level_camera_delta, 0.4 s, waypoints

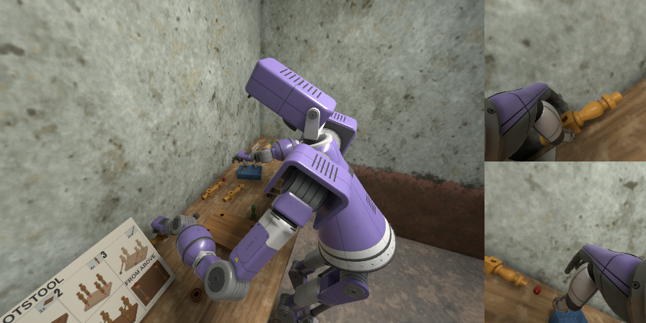R -55 682 1133, -40 87 29, -70 -50 51, 34, tips 15 13 124, 15 80 125, 6 44 74, -10 40 66. L -377 733 667, -33 93 18, 81 37 -45, 28, tips 15 -24 124, 24 -68 125, 7 -68 125, -10 -43 56. Base. Camera 1583, -2 50 87, 100 4 0

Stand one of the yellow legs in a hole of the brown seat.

R500500500500500500501t500500500i500500500m499500500r500500499 L541465525457510520486t502479494i499510498m499509497r500500500 B499500500
